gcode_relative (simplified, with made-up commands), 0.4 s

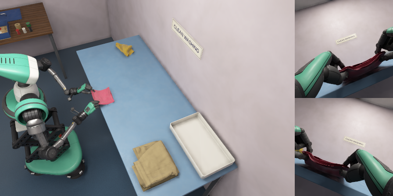R 501 -71 839, 81 40 -42, 46 -1 89, 0, tips 15 40 124, 17 55 125, 6 45 63, -10 43 56, -22 42 51. L 501 63 838, 81 -40 -42, -46 0 -89, 0, tips 15 -40 123, 16 -55 124, 7 -45 63, -10 -43 56, -22 -42 51. Base. Camera 352 -1277 2320, 28 57 -77, 90 -43 2

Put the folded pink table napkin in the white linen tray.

T1 G91 G1 X10.3 Y-0.2 Z25.0 A0.3 B9.6 C0.1 S0.0
T2 G91 G1 X11.5 Y0.1 Z23.9 A-0.2 B9.8 C-0.1 S0.0
